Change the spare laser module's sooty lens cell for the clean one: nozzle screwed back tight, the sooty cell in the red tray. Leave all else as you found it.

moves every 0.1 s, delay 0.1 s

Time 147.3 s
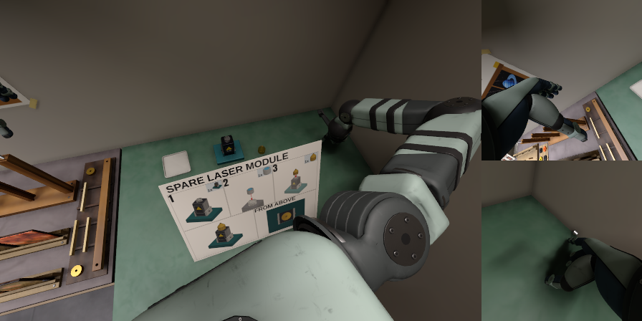C560 R589666373476595520593517532048t512513605i521611592m505537563r492534555e599569312 L396563313500600500548499412081t513510603i518411604m503411605r489410602e453500240 E471560

hold
R506494500501500498500
R512491502501500496500
R514494503502500495500
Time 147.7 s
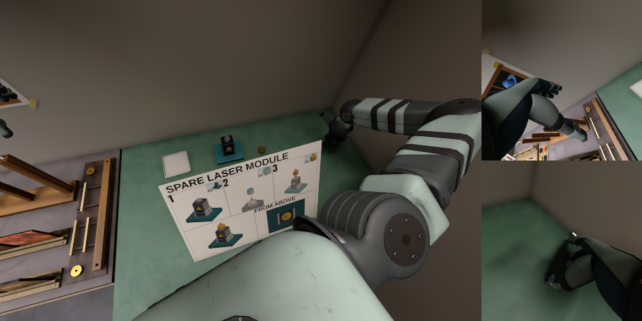C560 R592664374478595521594514532048t512513605i521611592m505537563r492534555e600569311 L396563313500600500548499412081t513510603i518411604m503411605r489410602e453500240 E471560

R513499502502500495500
R509501501
R504502500
R501502499
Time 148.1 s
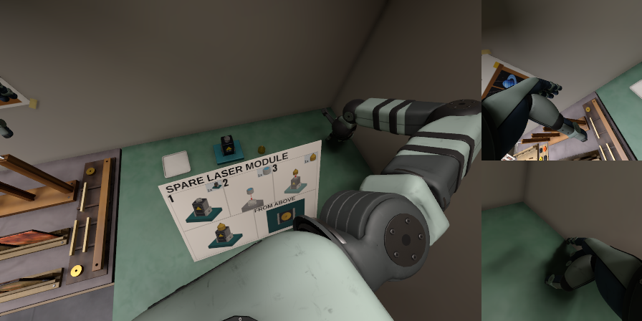C560 R596665375483596523594509532048t512513605i521611592m505537563r492534555e600570311 L396563313500600500548499412081t513510603i518411604m503411605r489410602e453500240 E471560

R500502498
R500501499
hold
hold
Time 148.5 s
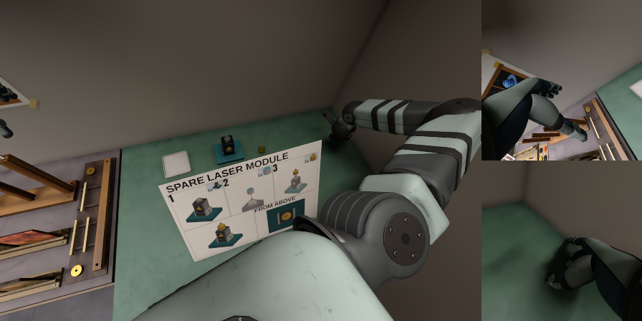C560 R596666375483596523594509533048t512513605i521612591m505537563r492534555e600569313 L396563313500600500548500412081t513510603i518411604m503411605r489410602e453500240 E471560

hold
hold
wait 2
R487502495498500505500
R473503491497500509500
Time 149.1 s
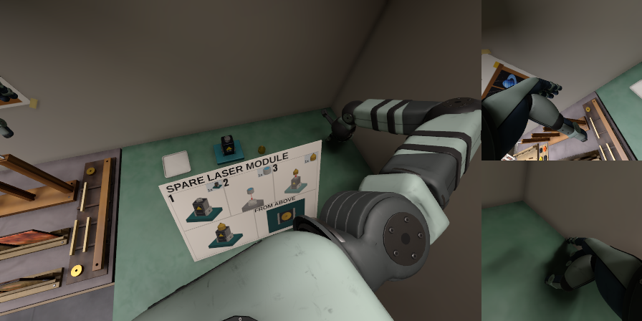C560 R594666374481596522594511532049t512513605i521612591m505537563r492534555e599569313 L396563314500600500548500412081t513510603i518411604m503411605r489410602e453500240 E471560

R466501489498500507500
R466498490
R478497493
hold
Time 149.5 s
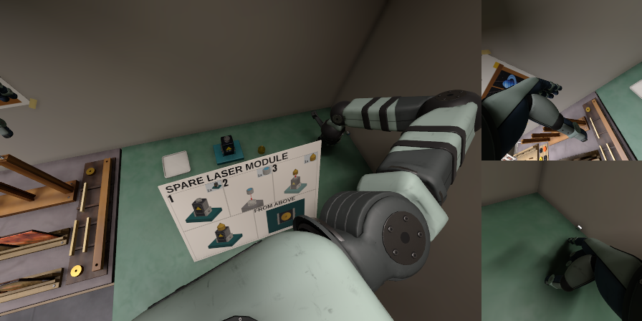C560 R581666371475595521593517532048t512513605i521611591m505537563r492534555e596567316 L396563313500600499548499412081t513510603i518411604m503411605r489410602e453500240 E471560

hold
hold
hold
hold
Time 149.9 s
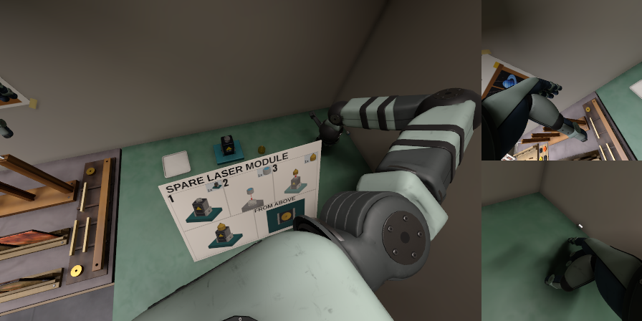C560 R581667371475595520593518532048t512513605i521611591m505537563r492534555e596567316 L396563313500600500548500412081t513510603i518411604m503411605r489410602e453500240 E471560

hold
hold
R509498506
R518497514
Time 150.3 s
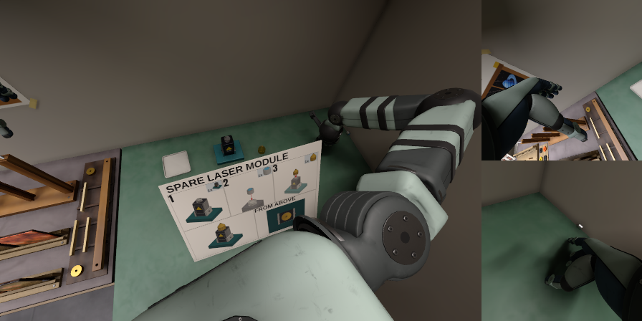C560 R583666372475595520593517532048t512513605i521611591m505537563r492534555e596567316 L396563313500600500548499412081t513510603i518411604m503411605r489410602e453500240 E471560

R523498516
R524500515
R520500509
R514500504
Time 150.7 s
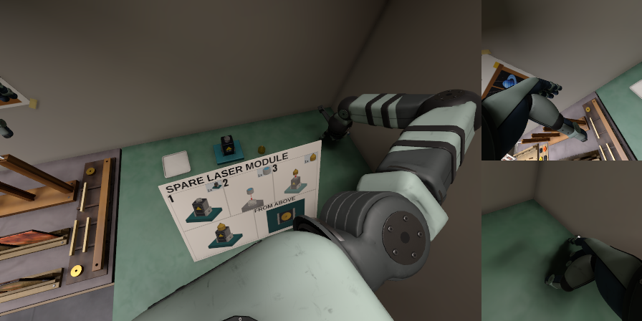C560 R592666378475595520593518532048t512513605i521611591m505537563r492534555e596568315 L396563313500600500548499412081t513510603i518411604m503411605r489410602e453500239 E471560

R509499501
R506499499
R503499497
R502499495
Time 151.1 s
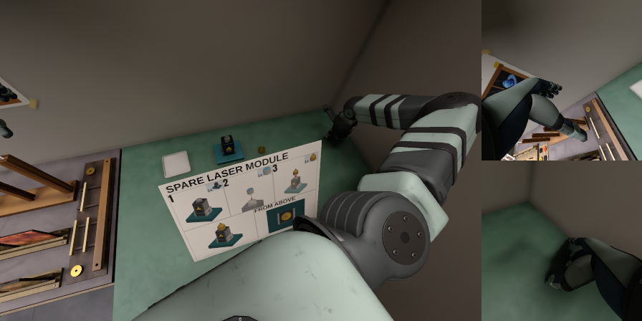C560 R595667379475595520593518532048t512513605i521611592m505537563r492534555e598568315 L396563313500600500548499412081t513510603i518411604m503411605r489410602e453500240 E471560

R501498494
R501498494i500501499
R500499494i500501499
R500499494
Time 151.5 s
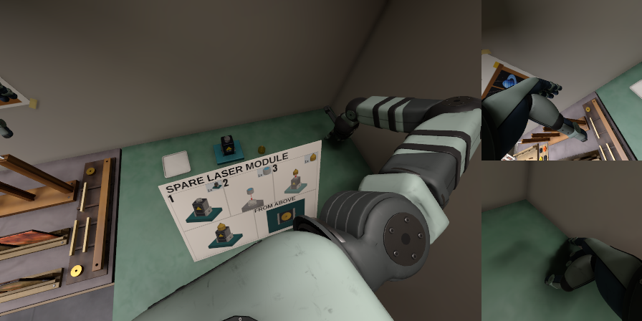C560 R595667377475595520593518532048t512513605i521610592m505537563r492534555e599569312 L396563313500600500548499412081t513510603i518411604m503411605r489410602e453500240 E471560

R500498494
R500498494
R499499494
R499499495
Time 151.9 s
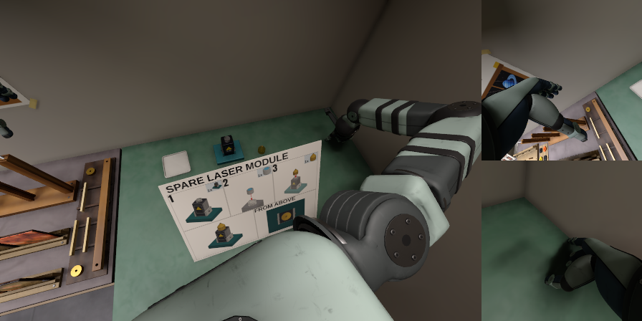C560 R596667375475595520593518532047t512513605i521610592m505537563r492534555e601570310 L396563313500600500548499412081t513510603i518411604m503411605r489410602e453500240 E471560

R500498497
R500498498
hold
hold
R499499496
